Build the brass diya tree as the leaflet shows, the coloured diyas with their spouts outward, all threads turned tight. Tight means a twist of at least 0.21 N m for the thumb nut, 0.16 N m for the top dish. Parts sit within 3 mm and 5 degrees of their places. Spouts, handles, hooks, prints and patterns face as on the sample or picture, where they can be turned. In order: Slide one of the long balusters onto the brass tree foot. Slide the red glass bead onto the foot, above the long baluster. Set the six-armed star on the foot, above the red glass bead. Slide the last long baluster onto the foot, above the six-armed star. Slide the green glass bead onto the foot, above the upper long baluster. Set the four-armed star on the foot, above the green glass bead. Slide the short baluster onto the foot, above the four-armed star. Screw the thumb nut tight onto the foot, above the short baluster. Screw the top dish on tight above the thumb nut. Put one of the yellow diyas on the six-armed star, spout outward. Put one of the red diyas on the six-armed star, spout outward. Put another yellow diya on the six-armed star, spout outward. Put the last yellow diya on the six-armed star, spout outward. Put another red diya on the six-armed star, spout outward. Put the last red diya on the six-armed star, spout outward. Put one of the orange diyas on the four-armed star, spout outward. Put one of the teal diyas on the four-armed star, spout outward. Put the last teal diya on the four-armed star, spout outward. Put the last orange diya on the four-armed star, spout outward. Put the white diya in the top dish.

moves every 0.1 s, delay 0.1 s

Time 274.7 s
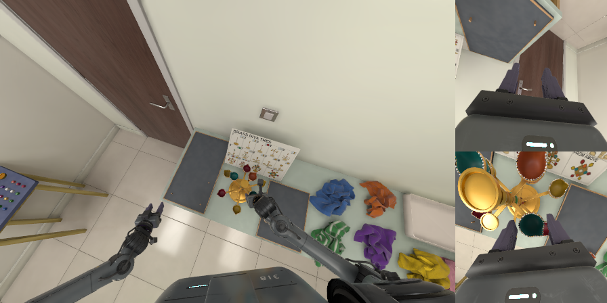C569 R533705270495595531599500515062e604635197 L406707257493574567400500490047e366599185 E494569

R507470497500508500500
R511480495500513500500
R515495494500517500500
R517502493500519500500
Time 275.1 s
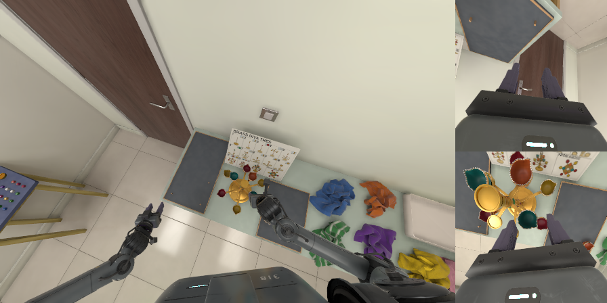C569 R538695268501595531600500496062e613630207 L406707257494574567400500490047e366600185 E494569

R517503492500519499500
R517503492500519499500
R517503493500519500500
R516502491499519500500
